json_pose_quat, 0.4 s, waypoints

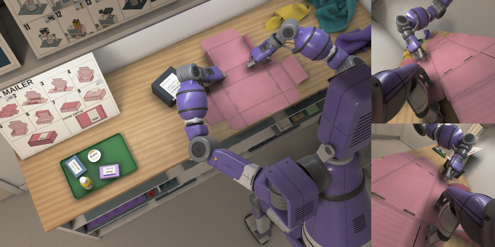R 600 -90 -1, 1 -1 -100, 9 100 -1, 29, tips 16 16 107, 16 76 107, 6 44 74, -11 40 66. L 604 129 1, 0 -8 -100, -4 100 -8, 33, tips 16 -13 108, 16 -78 108, 6 -44 74, -10 -41 66. Base. Camera 43 575 1367, 32 -18 -93, -47 -89 1
{"right": {"position": [0.600, -0.090, -0.001], "rotation": [0.005, 0.047, 0.999, -0.006], "gripper": 0.029, "thumb": [0.016, 0.016, 0.107], "index": [0.016, 0.076, 0.107], "middle": [0.006, 0.044, 0.074], "ring": [-0.011, 0.040, 0.066]}, "left": {"position": [0.604, 0.129, 0.001], "rotation": [0.001, 0.019, -0.999, 0.041], "gripper": 0.033, "thumb": [0.016, -0.013, 0.108], "index": [0.016, -0.078, 0.108], "middle": [0.006, -0.044, 0.074], "ring": [-0.010, -0.041, 0.066]}, "base": [0.000, 0.000, 0.000]}

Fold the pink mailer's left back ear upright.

{"right": {"position": [0.600, -0.091, -0.015], "rotation": [0.000, 0.047, 0.999, -0.013], "gripper": 0.034, "thumb": [0.015, 0.016, 0.107], "index": [0.014, 0.085, 0.111]}, "left": {"position": [0.606, 0.114, 0.027], "rotation": [0.002, 0.018, -0.999, 0.043], "gripper": 0.029, "thumb": [0.016, -0.017, 0.107]}}
